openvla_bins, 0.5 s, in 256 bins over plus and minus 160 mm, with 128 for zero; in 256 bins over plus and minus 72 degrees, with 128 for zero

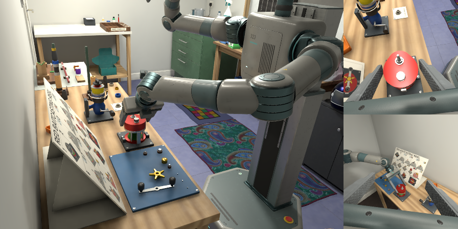R -36 -485 1142, -30 75 -59, -91 -3 42, 128. L -139 21 1050, -31 40 87, 91 -15 39, 91. Base. Camera 575, 5 -89 -45

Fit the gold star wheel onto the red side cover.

128 128 128 128 128 128 255 142 116 91 119 116 116 182 128 128 128
